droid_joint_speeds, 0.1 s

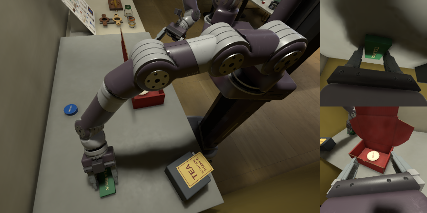R joints 46 38 44 131 -77 -70 141, 306 -147 193, 65 65 -40, 72 -69 6, 94. L joints 13 87 -1 59 130 -49 -51, 521 431 18, -14 56 -82, -97 -24 0, 59. Torso joints 773. Base. Camera 382 521 615, -9 -57 -81, -100 3 9

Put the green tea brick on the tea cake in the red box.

[0.00, 0.00, 0.00, 0.00, 0.00, 0.00, 0.00, 0.00, 0.00, 0.00, 0.00, 0.00, 0.00, 0.00, 0.00, 0.41, 0.000, 0.000, 0.000, 0.00]
